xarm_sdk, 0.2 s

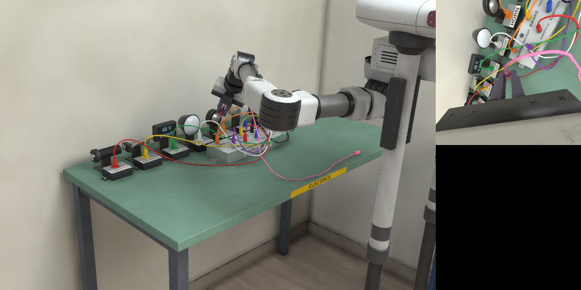R 747 138 194, 54 -13 -83, -73 -57 -38, 12. Base. Camera -478 1283 732, 68 -63 -37, -67 -74 1
arm.set_servo_cartesian([747.4, 138.0, 194.0, -155.1, -23.9, -62.4])
arm.set_gripper_position(96)
base.move(0.0, 0.0, 0.0)

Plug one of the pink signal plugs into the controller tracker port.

arm.set_servo_cartesian([779.8, 86.3, 191.6, -163.9, -32.4, -52.7])
arm.set_gripper_position(0)
base.move(0.1, 0.0, 0.0)
